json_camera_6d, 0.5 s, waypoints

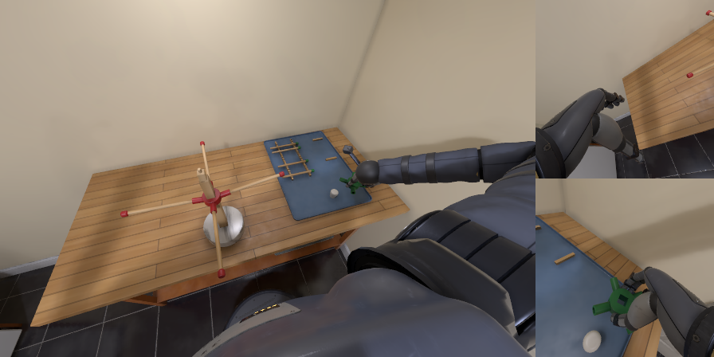R 359 15 735, -12 43 89, 87 -38 30, 46, tips 17 14 125, 21 76 126, 4 75 126, -10 40 66, -21 39 60. L -519 132 244, 0 62 78, 42 71 -57, 96, tips 15 12 123, 21 -106 124, 4 -106 125, -13 -107 122, -28 -104 102. Base. Camera 667, 0 -62 -78
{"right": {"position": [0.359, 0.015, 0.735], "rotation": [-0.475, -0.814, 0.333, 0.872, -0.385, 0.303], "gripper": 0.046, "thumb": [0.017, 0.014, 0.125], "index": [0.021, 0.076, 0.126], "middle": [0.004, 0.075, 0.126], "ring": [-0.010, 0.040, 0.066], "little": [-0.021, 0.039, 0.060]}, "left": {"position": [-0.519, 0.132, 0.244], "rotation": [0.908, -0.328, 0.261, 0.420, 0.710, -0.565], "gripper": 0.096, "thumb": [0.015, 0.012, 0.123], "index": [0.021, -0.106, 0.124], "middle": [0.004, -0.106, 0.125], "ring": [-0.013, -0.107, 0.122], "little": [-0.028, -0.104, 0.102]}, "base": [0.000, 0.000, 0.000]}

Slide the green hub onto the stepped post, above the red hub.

{"right": {"position": [0.209, -0.052, 0.647], "rotation": [-0.700, -0.652, 0.293, 0.705, -0.565, 0.429], "gripper": 0.031, "thumb": [0.017, 0.024, 0.124], "index": [0.021, 0.072, 0.126], "middle": [0.004, 0.069, 0.124], "ring": [-0.010, 0.040, 0.066], "little": [-0.021, 0.039, 0.060]}, "left": {"position": [-0.519, 0.132, 0.243], "rotation": [0.908, -0.328, 0.261, 0.420, 0.710, -0.565], "gripper": 0.096, "thumb": [0.015, 0.012, 0.123], "index": [0.021, -0.106, 0.124], "middle": [0.004, -0.106, 0.125], "ring": [-0.013, -0.107, 0.122], "little": [-0.028, -0.104, 0.102]}, "base": [0.000, 0.000, 0.000]}
